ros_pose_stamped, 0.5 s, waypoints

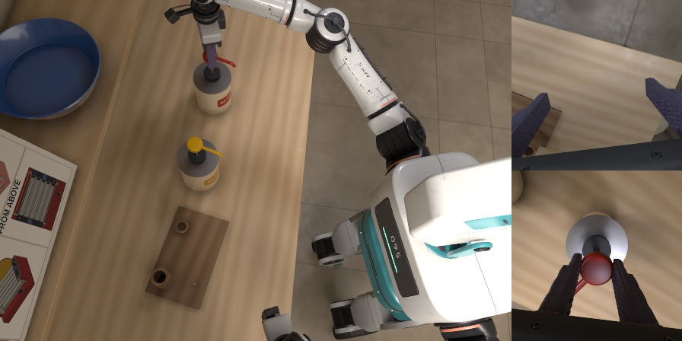R 450 -621 238, 0 0 -100, 4 -100 0, 40. L 431 152 288, 0 0 -100, -8 100 0, 128. Base. Camera 510 95 1217, -11 -34 -93, -98 20 5
right_pose: {position: {x: 0.4497, y: -0.6215, z: 0.2382}, orientation: {x: -1.000, y: -0.022, z: 0.002, w: 0.001}}
right_gripper: {position: 0.0401}
left_pose: {position: {x: 0.4312, y: 0.1523, z: 0.2875}, orientation: {x: -0.042, y: 0.999, z: -0.001, w: 0.002}}
left_gripper: {position: 0.1280}
base: {forward: 0.0000, left: 0.0000, turn_left: 0.000}

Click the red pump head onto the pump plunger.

right_pose: {position: {x: 0.4505, y: -0.6207, z: 0.2255}, orientation: {x: -1.000, y: -0.026, z: 0.001, w: 0.000}}
right_gripper: {position: 0.0015}
left_pose: {position: {x: 0.4312, y: 0.1523, z: 0.2874}, orientation: {x: -0.042, y: 0.999, z: -0.001, w: 0.002}}
